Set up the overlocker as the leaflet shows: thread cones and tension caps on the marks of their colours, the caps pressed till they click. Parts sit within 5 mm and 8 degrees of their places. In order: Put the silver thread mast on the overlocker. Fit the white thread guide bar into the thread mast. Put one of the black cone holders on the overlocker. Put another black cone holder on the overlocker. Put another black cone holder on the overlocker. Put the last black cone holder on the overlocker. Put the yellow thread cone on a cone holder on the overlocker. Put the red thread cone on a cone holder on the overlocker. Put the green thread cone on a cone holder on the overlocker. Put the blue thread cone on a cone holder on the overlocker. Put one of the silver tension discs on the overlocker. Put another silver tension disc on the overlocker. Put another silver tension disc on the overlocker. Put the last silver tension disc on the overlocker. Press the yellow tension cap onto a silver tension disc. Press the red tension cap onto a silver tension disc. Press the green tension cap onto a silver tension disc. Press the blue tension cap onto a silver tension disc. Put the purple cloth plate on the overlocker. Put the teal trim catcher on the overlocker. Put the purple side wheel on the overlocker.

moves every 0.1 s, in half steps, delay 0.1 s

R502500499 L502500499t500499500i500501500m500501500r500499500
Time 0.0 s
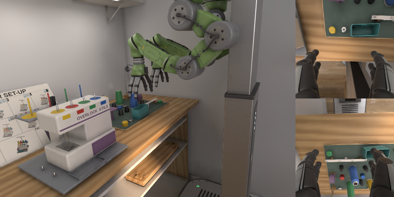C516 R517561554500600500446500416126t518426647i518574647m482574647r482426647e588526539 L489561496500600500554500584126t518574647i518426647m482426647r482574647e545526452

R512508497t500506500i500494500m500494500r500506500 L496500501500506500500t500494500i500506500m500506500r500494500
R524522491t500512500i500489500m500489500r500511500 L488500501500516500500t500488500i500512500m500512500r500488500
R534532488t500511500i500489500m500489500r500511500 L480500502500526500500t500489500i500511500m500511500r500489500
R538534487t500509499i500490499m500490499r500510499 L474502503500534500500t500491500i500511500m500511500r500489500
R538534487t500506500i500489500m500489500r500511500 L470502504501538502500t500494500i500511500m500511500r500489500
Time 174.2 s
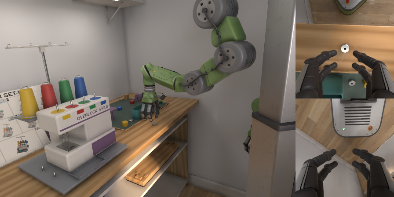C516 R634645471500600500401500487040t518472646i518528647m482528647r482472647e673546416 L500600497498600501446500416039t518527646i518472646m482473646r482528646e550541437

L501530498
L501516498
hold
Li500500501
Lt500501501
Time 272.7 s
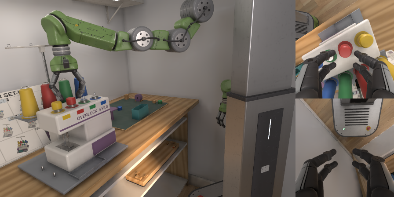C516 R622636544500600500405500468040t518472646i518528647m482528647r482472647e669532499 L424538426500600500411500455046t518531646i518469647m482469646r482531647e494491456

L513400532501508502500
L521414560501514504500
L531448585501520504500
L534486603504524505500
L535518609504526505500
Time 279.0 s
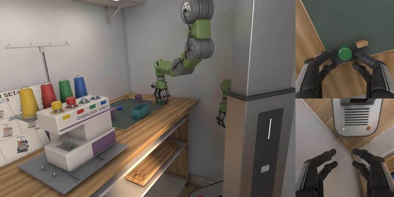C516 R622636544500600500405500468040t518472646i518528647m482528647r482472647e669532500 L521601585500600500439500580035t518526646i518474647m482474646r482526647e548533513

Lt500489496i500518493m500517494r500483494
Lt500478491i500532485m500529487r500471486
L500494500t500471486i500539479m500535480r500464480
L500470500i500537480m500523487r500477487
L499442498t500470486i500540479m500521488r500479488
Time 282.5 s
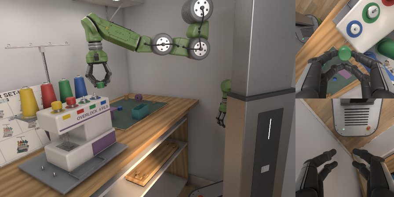C516 R622636544500600500405500468040t518472646i518528647m482528647r482472647e669532500 L443537461500600500403500475027t518521646i518479646m482494642r482505641e513497474

L462440409499476502500t500481492i500528488m500510495
L463448413499476502500
L469486430499480502500r500491495
L480528452499486502500r500490495
L491550476
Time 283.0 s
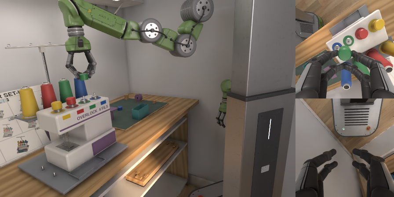C516 R622636544500600500405500468040t518472646i518528647m482528647r482472647e669532499 L433527440501600501410501456027t518521646i518479646m482494642r482505641e502489463

L496544495
L501528504
L503512503498500501500
hold
L502502501
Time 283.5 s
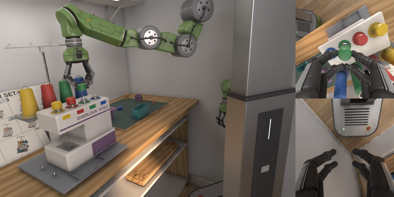C516 R622636544500600500405500468040t518472646i518528647m482528647r482472647e669532499 L432535438500600500411500455027t518521646i518479646m482494642r482505641e502494463

hold
hold
hold
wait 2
L503498503
hold
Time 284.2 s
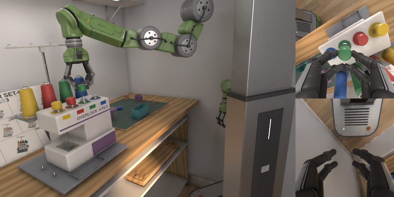C516 R622636544500600500405500468040t518472646i518528647m482528647r482472647e669532499 L432535438500600500411500455027t518521646i518479646m482494642r482505641e502494463

hold
hold
L504508499
L504520499
L504524501
L502520501
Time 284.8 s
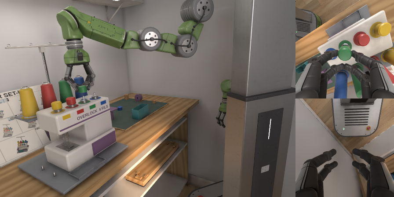C516 R622636544500600500405500468040t518472646i518528647m482528647r482472647e669532499 L433538438500600500411500455027t518521646i518479646m482494642r482505641e503497463

L502518501
L502516499
L502514499
L502518501t500480492i501529488m500511494
L502516501
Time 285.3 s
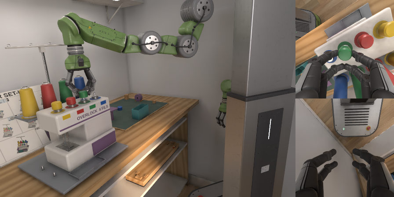C516 R622636544500600500405500468040t518472646i518528647m482528647r482472647e669532499 L433543438500600500411500455027t519521646i518479646m482494642r482505641e503500463

L502516501
L504518501
L505522503
L502522501
Lt500478491i501530487m500513493r500487493
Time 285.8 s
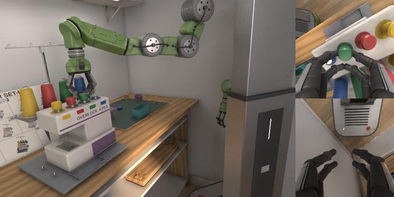C516 R622636544500600500405500468040t518472646i518528647m482528647r482472647e669532500 L433545438499600499411499455026t519522646i518479646m482494641r482505641e503502464

L503510503t500477491i501531487m500514493
L503502503t500477490i501532486m500514492r500486492
L502496501i501531486
L504490501i501532486
L505490503i501532486
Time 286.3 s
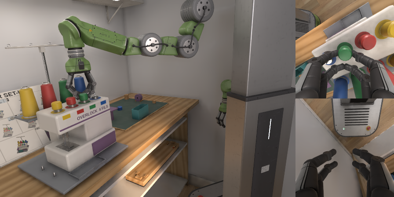C516 R622636544500600500405500468040t518472646i518528647m482528647r482472647e669532500 L433545438500600499411500455026t519521646i518479646m482494641r482505641e503501463

Li501532486m500514493
Li501531486r500487493
Lt499478491i502531486m500513493
Lt500483494i501524491m500510495r500490495
Lt500494498i500508497m500504498r500497498
L502492501t501500500i500499500m500499500r500501500
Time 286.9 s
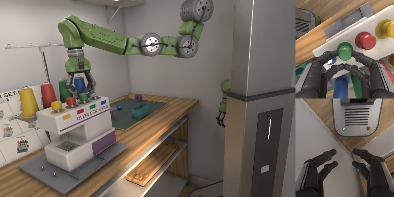C516 R622636544500600500405500468040t518472646i518528647m482528647r482472647e669532499 L433545438500600500411500455027t519522646i518479647m482494641r482505641e503500463

L502492501t500501500i500499500m500499500r500501500
Lt500501499i500498500m500498500r500501500
Lt500501499i500498500m500498500r500502500
Lt500504499i500495499m500492501r500508501
Lt500509500i500492500m500483504r500519504
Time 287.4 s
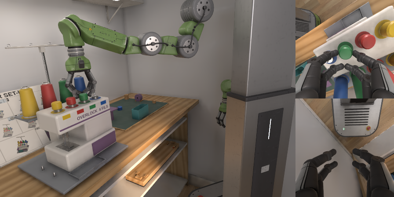C516 R622636544500600500405500468040t518472646i518528647m482528647r482472647e669532499 L433544438500600500411500455035t519526646i518475647m482490642r482509642e503500463

Lm500482504r500519504
Lt500503500i500496500m500486503r500515503
Lt500498501
Lm500496501r500504501
L502494501
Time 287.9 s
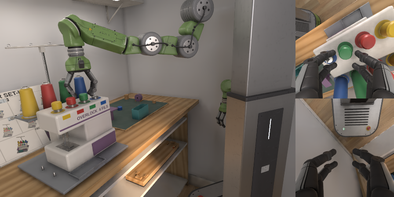C516 R622636544500600500405500468040t518472646i518528647m482528647r482472647e669532500 L433544438500600500411500455046t519531647i518469647m482471646r482529646e503500463

L502470501m500498500r500502500
L506444507500502500500r500501500
L517432530500508500500m500499500
L532442560500514500500
L545480583500520500500
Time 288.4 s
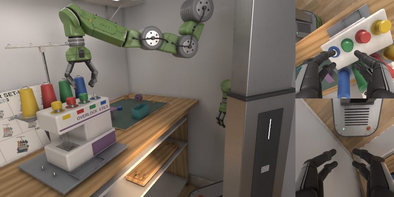C516 R622636544500600500405500468040t518472646i518528647m482528647r482472647e669532500 L435533442500600499409499458046t519531647i518469646m482469646r482530646e504494465

L550518594501524498500
L551544600501524498500
L549548598501524498500
L551550598501524498500
L549548598501524498500
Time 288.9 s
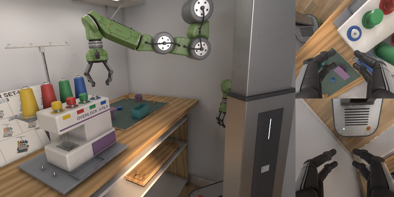C516 R622636544500600500405500468040t518472646i518528647m482528647r482472647e669532500 L448540468499600499402499479046t519531647i518469646m482469647r482531646e521502478

L546548601501526498500
L539548601502526499500
L534550603502526499500
L528550604501524498500
L520548607501524498500
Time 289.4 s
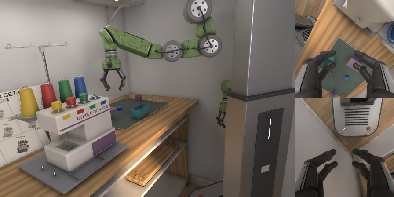C516 R622636544500600500405500468040t518472646i518528647m482528647r482472647e669532500 L457553494499600499400499501046t519531647i518469646m482469647r482531646e531511487

L514548606502526499500
L507548606502526499500
L501548606502524499500
L495546605502524501500
L488544605502524501500
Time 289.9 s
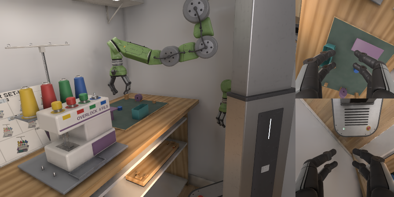C516 R622636544500600500405500468040t518472646i518528647m482528647r482472647e669532500 L458566522500600499403501523046t519531647i518469646m482469647r482531646e529517495

L485544606502524501500
L480544605502524501500
L478544606502524501500
L478542606502522501500
L479542602503522503500
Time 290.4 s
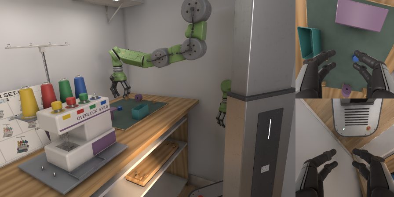C516 R622636544500600500405500468040t518472646i518528647m482528647r482472647e669532500 L453578550501600499410501543046t519531647i518469646m482469647r482531646e518518509

L481540595503522503500
L487534570503516503500
L492528544503510503500
Re500498500 L497520518e493516512
L499512502
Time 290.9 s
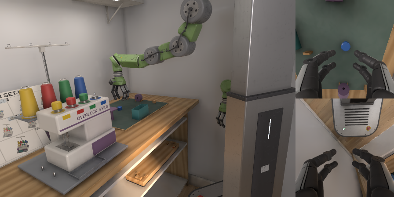C516 R622636544500600500405500468040t518472646i518528647m482528647r482472647e669532500 L450587566500600500416500554046t519531647i518469646m482469647r482531646e511517520

L501504498501500502500
hold
hold
hold
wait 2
L501498496
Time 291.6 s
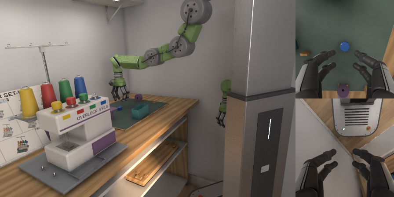C516 R622636544500600500405500468040t518472646i518528647m482528647r482472647e669532500 L450587566500600500416500554046t519531647i518469646m482469647r482531646e512518520

hold
hold
hold
Re493488504 L501518498e496490501
L501538496e492494502
